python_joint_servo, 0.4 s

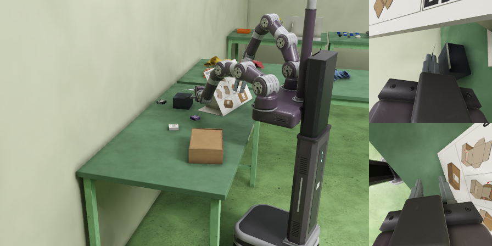R joints 20 26 18 109 39 38 -132, 414 -224 160, 7 38 -92, 98 -19 0, 40. L joints -21 75 11 64 -26 -59 -78, 671 -134 140, 73 -68 -6, -4 5 -100, 0. Torso joints 733. Base. Camera -711 2033 965, 52 -77 -38, -83 -56 0
right.servo_j([0.343, 0.445, 0.311, 1.910, 0.678, 0.658, -2.304])
right.gripper.move(0.040)
left.servo_j([-0.366, 1.312, 0.189, 1.123, -0.448, -1.033, -1.369])
left.gripper.move(0.000)
torso.move(0.733)
base.move(0.000, 0.000, 0.000)

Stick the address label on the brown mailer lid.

right.servo_j([0.342, 0.443, 0.311, 1.912, 0.679, 0.656, -2.305])
left.servo_j([-0.337, 1.243, 0.221, 1.199, -0.472, -1.075, -1.375])
left.gripper.move(0.001)
base.move(0.000, 0.000, -0.001)
